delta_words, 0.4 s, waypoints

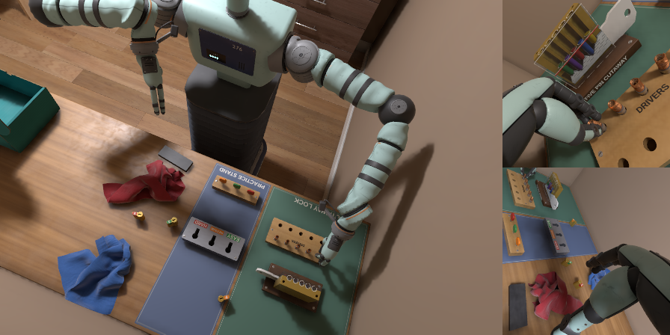R -165 671 541, 0 100 0, 22 0 -98, 81, tips 13 -10 103, 18 89 104, 3 90 105. L 331 929 189, 0 100 0, 36 0 93, 5, tips 13 -30 105, 21 -45 106, 5 -51 106. Base. Camera 975, 11 89 45, 99 -12 0

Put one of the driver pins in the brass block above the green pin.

R right 0 L up 8 close 5t501489496i498503497m500505497 B500500500
